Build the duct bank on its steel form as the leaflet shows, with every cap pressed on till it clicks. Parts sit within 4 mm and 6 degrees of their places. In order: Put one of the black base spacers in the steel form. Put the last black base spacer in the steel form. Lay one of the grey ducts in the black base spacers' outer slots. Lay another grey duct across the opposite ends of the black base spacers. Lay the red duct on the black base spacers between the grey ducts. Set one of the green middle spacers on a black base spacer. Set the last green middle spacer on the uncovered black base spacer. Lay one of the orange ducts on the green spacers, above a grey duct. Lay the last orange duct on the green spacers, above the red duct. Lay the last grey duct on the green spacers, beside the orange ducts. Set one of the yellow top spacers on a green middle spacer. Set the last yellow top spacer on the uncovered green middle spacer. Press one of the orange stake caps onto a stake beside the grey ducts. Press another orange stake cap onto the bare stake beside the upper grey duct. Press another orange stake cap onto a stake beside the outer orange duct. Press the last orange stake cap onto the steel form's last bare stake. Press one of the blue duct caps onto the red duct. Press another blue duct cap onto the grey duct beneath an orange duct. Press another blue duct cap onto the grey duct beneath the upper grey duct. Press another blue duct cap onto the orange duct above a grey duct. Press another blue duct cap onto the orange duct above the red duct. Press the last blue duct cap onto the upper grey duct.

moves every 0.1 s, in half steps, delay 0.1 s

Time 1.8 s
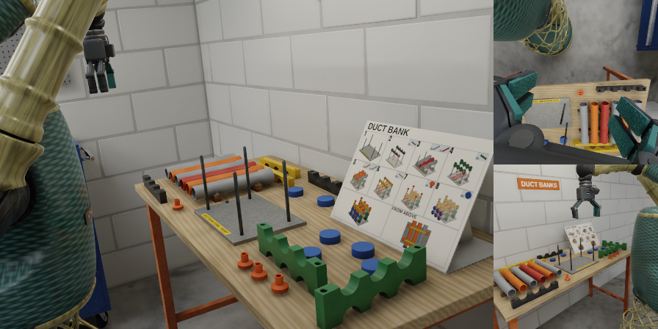C515 R393530594500600500490500600111e438458483

R589498463500500500460e559518450
R603498454500500500460e556516436
R610500452500500500479e553518433
R607500455e548520437
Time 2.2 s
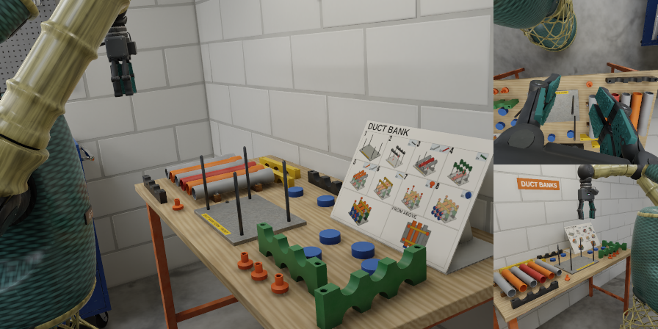C515 R415530585500600500490500600052e451462470

R596498461e541518446
R578498467
R559500476
R541500484
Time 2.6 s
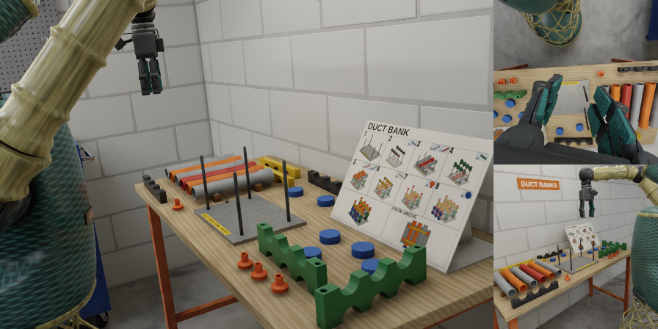C515 R432530578499600500490500599052e459466460

R524500490
R509500497
R502500499
hold
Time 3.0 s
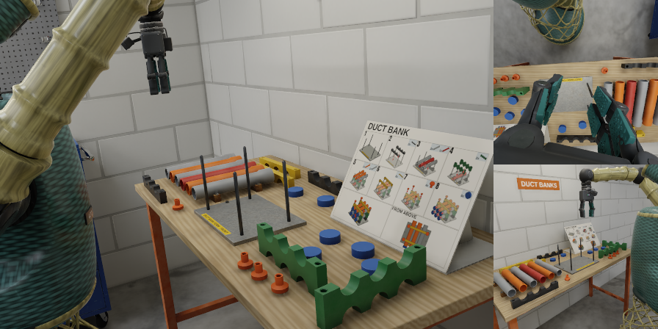C515 R436530576500600500490500600052e460467458

hold
B500500497
B500500488
B500500475
B500500461
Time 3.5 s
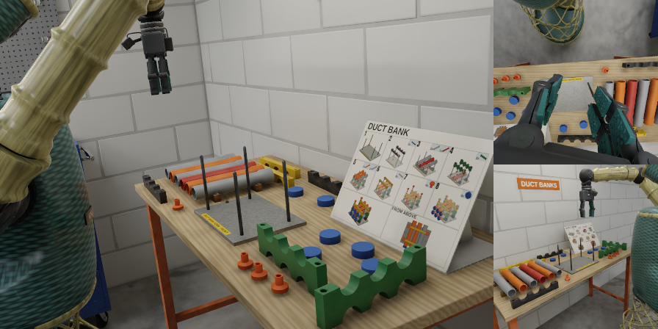C515 R438530575500600500492500600052e459467454

R501498497 B500500449
R501498497 B500500441
B500500434
B500500428
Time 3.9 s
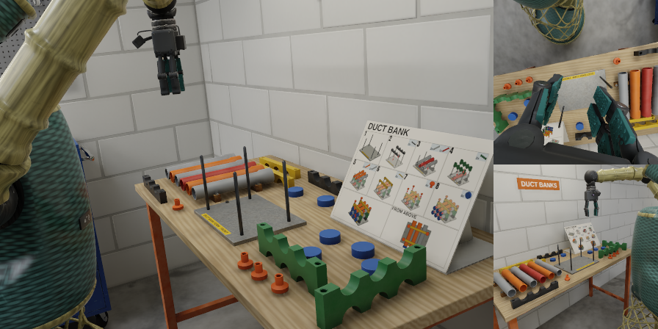C515 R450530559500600500509500600052e450467436

B500500426
R499500498 B500500425
B500500428
B500500434
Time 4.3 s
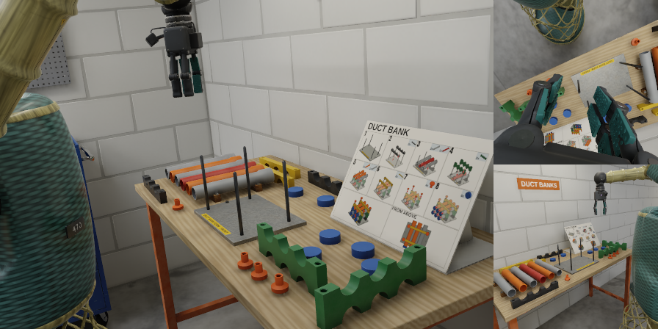C515 R462530534500600500531500595052e435467414

R499500503 B500500441
B500500450
B500500462
R501500502 B500500474
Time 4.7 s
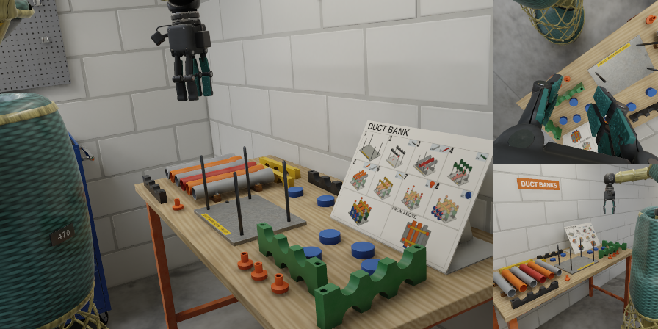C515 R467530517500600500545500589052e424467404

R501500504 B500500487
R499500504 B495500497
B484500501
R495498504 B470500501
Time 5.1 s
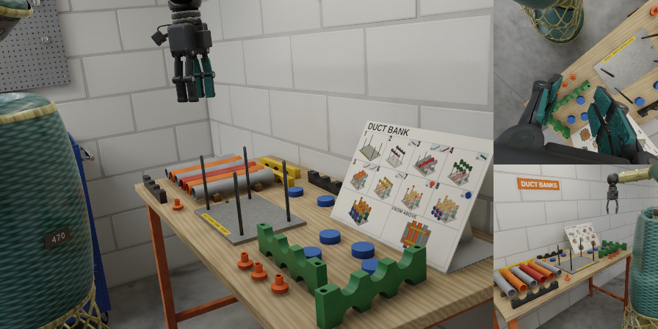C515 R468530512499600500549500587052e417467402

B457500501
B448500501
B443500501
B441500500
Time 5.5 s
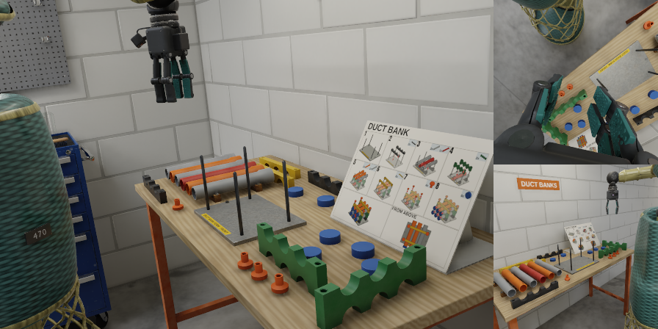C515 R449530522500600500549500587052e399467413

B444500500
B450500500
B459500501
B472500500
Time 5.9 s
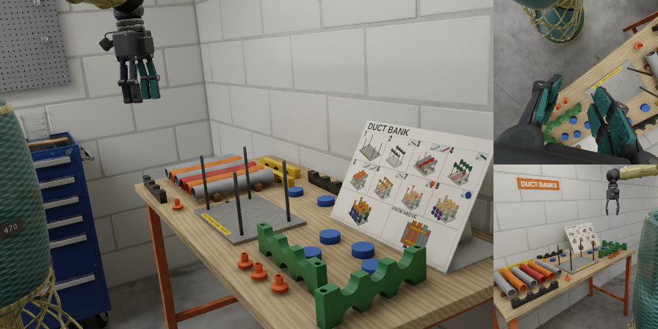C515 R429530534500600500549500587052e380467424

B487500500
B497500503
B500500509
B500500516
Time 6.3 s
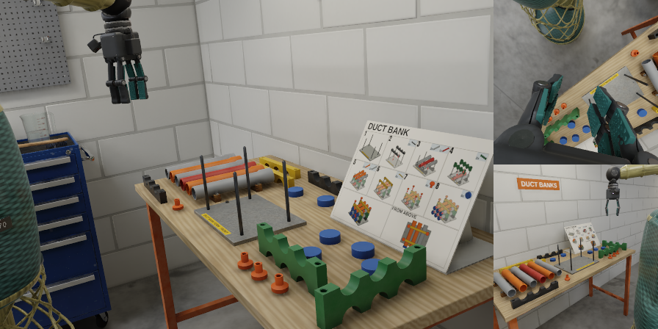C515 R425530537500600500549500587052e378467427

B500500524
B501500531
B501500538
R503500501 B500500545
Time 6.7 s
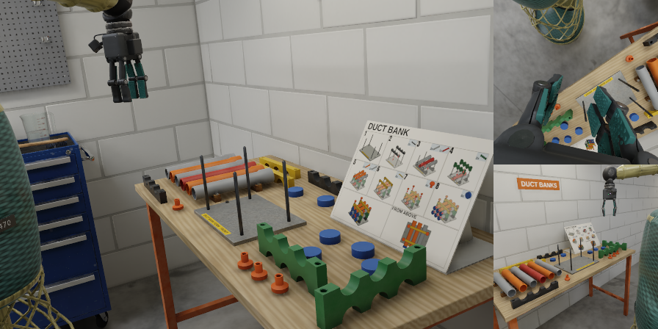C515 R423530546500600500542500591052e386467434

B500500551
R497500503 B500500557
B500500562
B500500567
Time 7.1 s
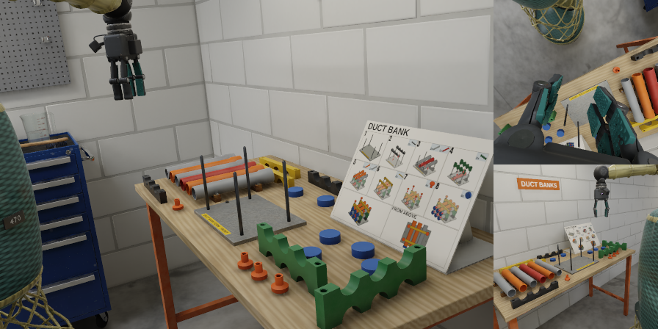C515 R416530565500600500526500596052e399467448

R499500503 B500500572
B500500575
B500500578
B500500580
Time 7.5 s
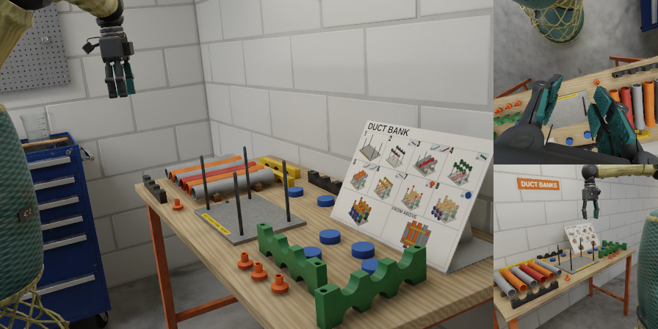C515 R403530588500600500504500600052e412467471

B500500582
B500500581
B500500583
B500500583
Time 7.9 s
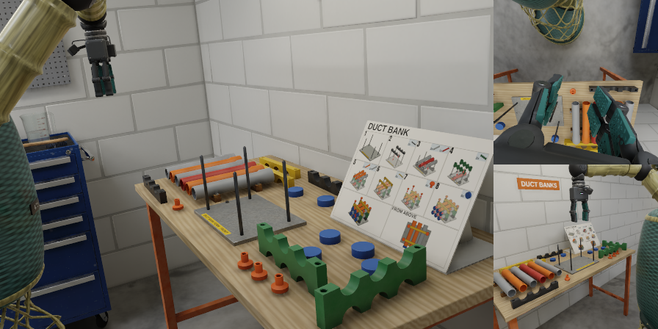C515 R383530610500600500479500598052e420467499

B500500581
B500500579
B500500578
B500500575
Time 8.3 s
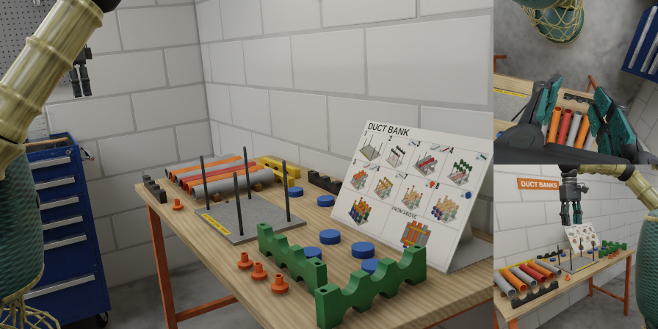C515 R358530626500600500456500590052e422467527

B500500569
B500500566
B500500561
B500500556
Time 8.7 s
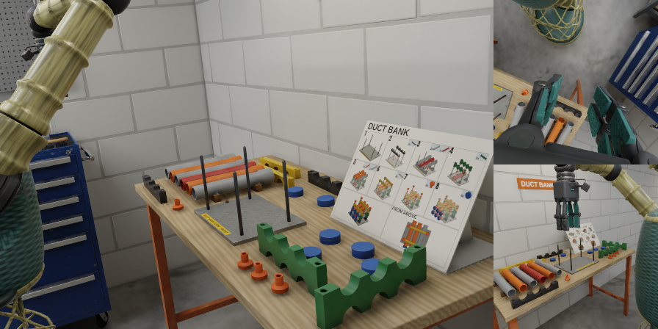C515 R337530633500600500440500580052e419467545

B500500549
B500500543
B500500537
R502498499 B500500530
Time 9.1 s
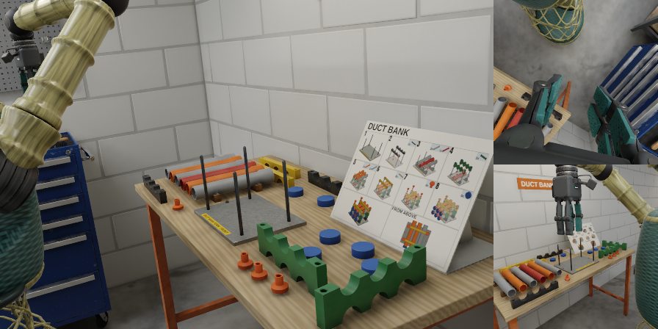C515 R317530637500600500427500569052e412467565

B500500522
B500500515
R502500499 B500500508
hold
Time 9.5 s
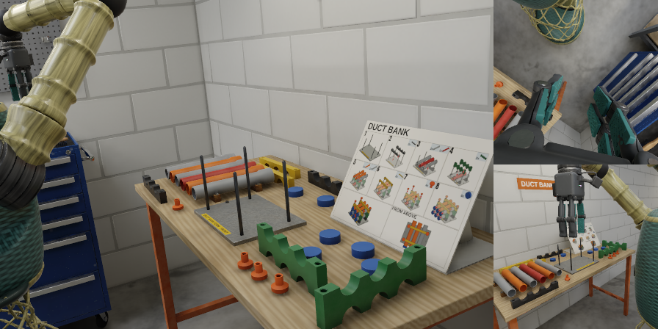C515 R309530637500600500423500564052e409467570

hold
R502502499
R511512501
R527528505
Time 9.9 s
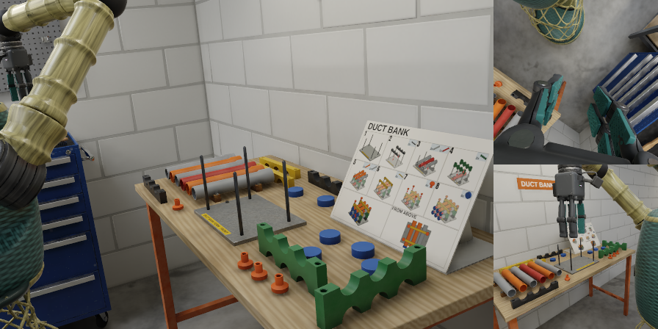C515 R310530637500600500423500564052e411467570

R554550515
R575570523
R586582530
R591584532e559542501
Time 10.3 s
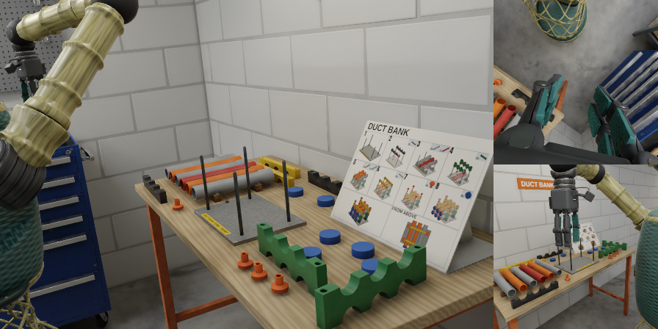C515 R323543641500600500423500564052e422475571

R592584534e558542497
R589584533499496498500
R590586535500486500500
R592586534502476499500
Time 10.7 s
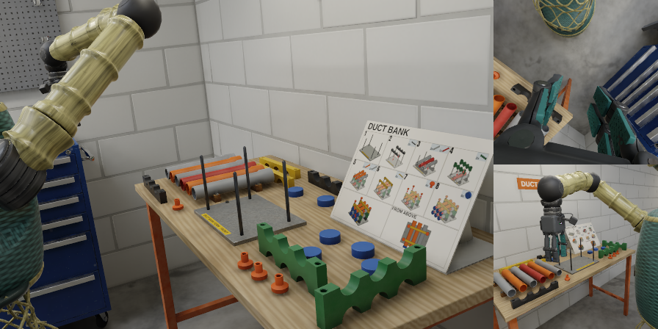C515 R343562648500600499421500562052e435487571

R594586533502462499500
R592586534501450497500
R590586535501446497500
R591588537500442500500e550576498
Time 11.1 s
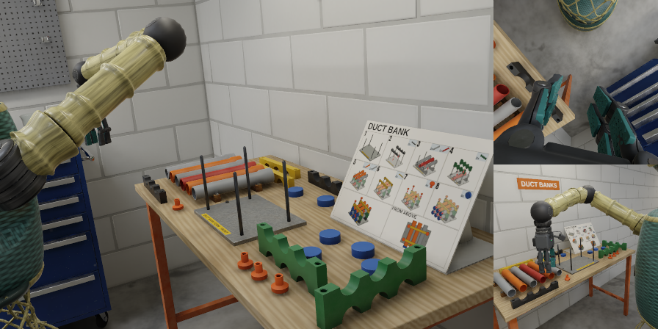C515 R363581656500600500406500535052e449504572

R591586537500442500500e546574497
R588584535502442499500
R586584534502444499500
R579578532501448497500
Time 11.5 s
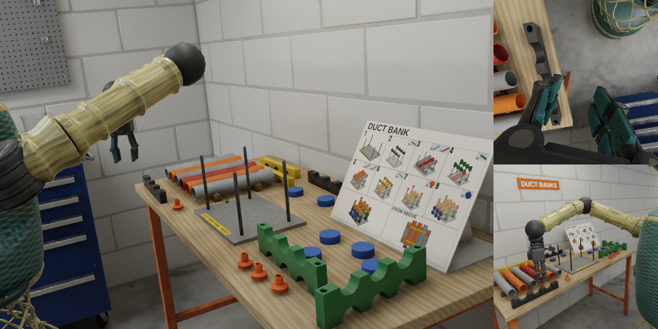C515 R383600663499600499400499491052e459521571

R564562527501458497500
R548548522502468499500
R531530517502478499500
R520518508502486499500
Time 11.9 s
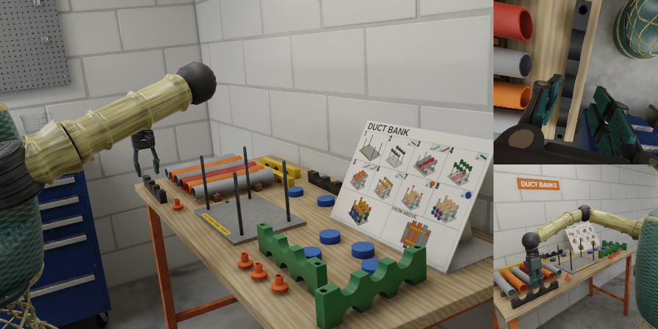C515 R396613669499600500407499463052e462531571

R508506504
R503502501
hold
hold
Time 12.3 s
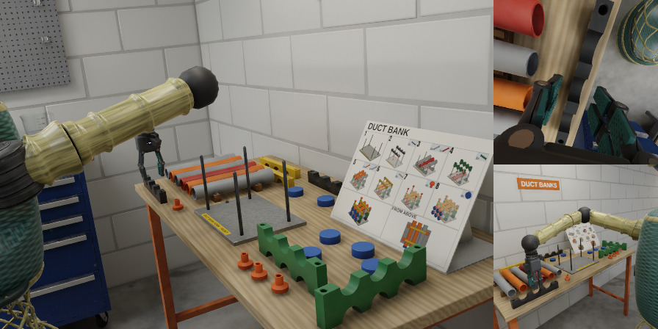C515 R398615670500600500409500459052e462532571

R496512499500498500500
R493528498
R494544500
R496550501
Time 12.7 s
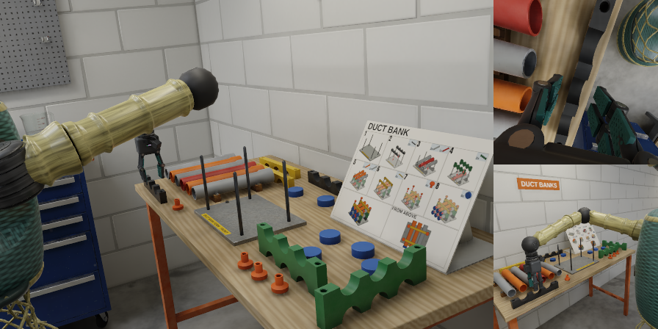C515 R397619669500600500409500458052e462534572

R498544501
R497534499
R497524499
R500516500
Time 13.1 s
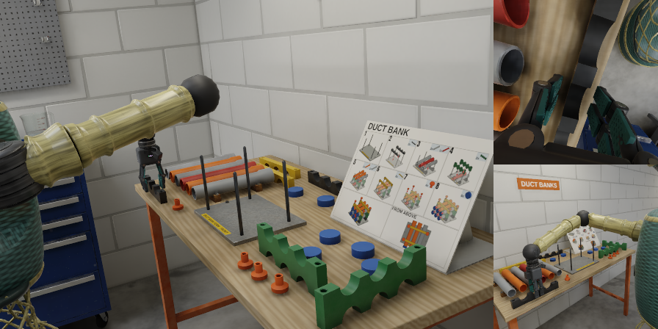C515 R396628669499600500409500458052e462538573

R500510500
hold
hold
R500498500500500500464
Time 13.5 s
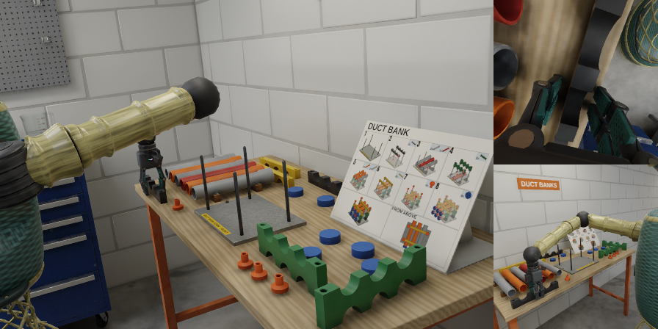C515 R397630669500600500409500458052e462539574

hold
hold
hold
hold
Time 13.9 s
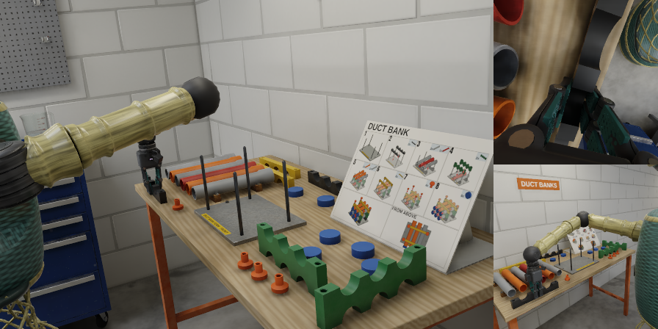C515 R397630670500600500409500458024e462539574

hold
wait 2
R498484501
R498466501
R501458497499504498500
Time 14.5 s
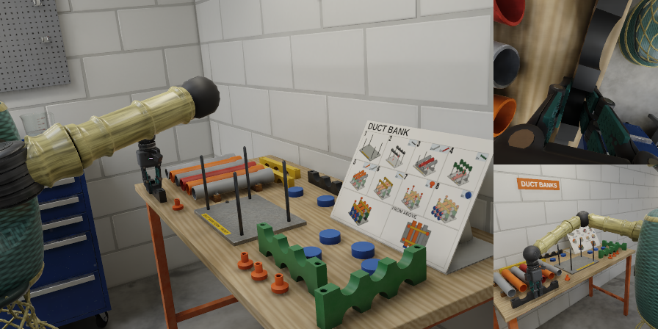C515 R397627670499600500409500458024e462537573

R508456493499514498500
R520440485500532500500
R534422476501550502500
R547410465500560500500
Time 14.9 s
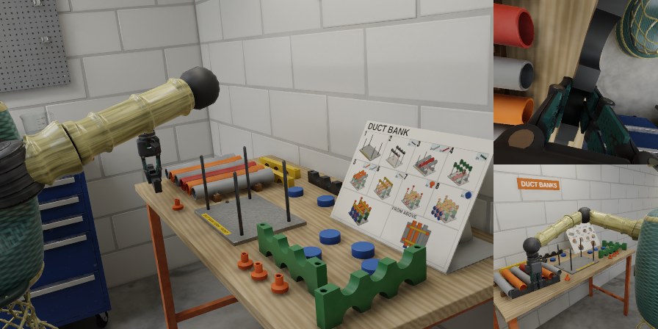C515 R401614666500600500402500480024e464529567

R557408455498566501500
R564414451498570501500
R570420446500570500500
R577428442500570500500
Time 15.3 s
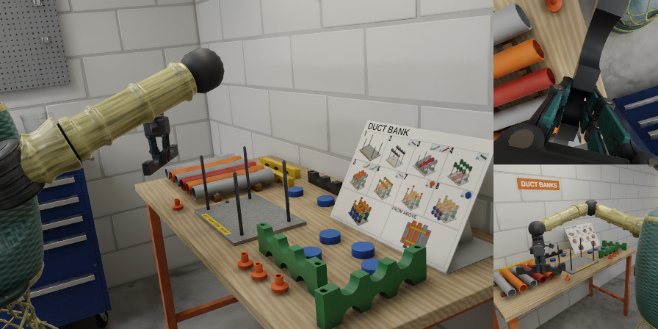C515 R415596656500600500405500532024e470517550

R581436439498570501500
R584444437498570501500
R588450436497570499500
R591456431497568499500
